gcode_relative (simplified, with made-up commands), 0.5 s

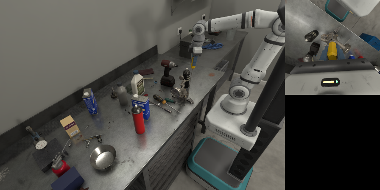R 357 62 318, 4 2 -100, -61 80 -1, 25. Base. Camera -59 950 853, 56 -53 -64, -74 -67 -10

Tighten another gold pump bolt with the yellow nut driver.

G91 G1 X-1.7 Y-0.6 Z0.0 A-3.0 B0.4 C63.7 S15.1
